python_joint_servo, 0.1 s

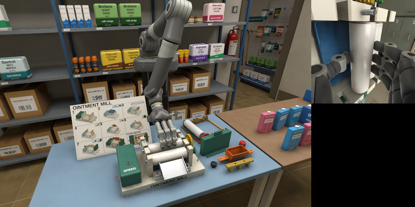R joints -33 62 -22 127 0 -65 41, 588 145 137, 65 30 -70, 64 28 71, 42, tips 0 -37 175, 30 28 178, 0 28 178, -30 28 178. Torso joints 969. Base. Camera 1247 193 664, -89 -13 -43, -13 99 -3
arm.servo_j([-0.580, 1.076, -0.378, 2.218, -0.002, -1.136, 0.716])
arm.gripper.move(0.042)
arm.move_thumb(0.000, -0.037, 0.175)
arm.move_index(0.030, 0.028, 0.178)
arm.move_middle(0.000, 0.028, 0.178)
arm.move_ring(-0.030, 0.028, 0.178)
torso.move(0.969)
base.move(0.000, 0.000, 0.000)

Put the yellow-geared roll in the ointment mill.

arm.servo_j([-0.577, 1.086, -0.373, 2.214, 0.006, -1.143, 0.715])
arm.gripper.move(0.027)
arm.move_thumb(0.000, -0.006, 0.164)
arm.move_index(0.030, 0.012, 0.173)
arm.move_middle(0.000, 0.011, 0.173)
arm.move_ring(-0.030, 0.011, 0.173)
